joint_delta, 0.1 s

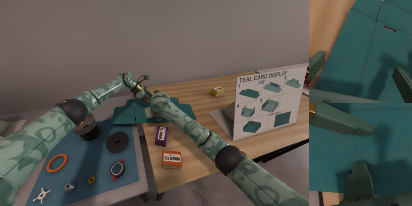R joints 61 -2 -57 84 58 -106 -111, 569 73 18, 43 20 -88, 43 -90 0, 0. L joints 80 21 -65 49 -102 77 -76, 683 102 33, 14 -64 -75, -95 -32 9, 110. Torso joints 236. Base. Head 9 43. Camera 190 12 476, 72 11 -68, 15 -99 0

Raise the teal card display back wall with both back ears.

R498500496486492515492500 L490502500505501493501500 E500500
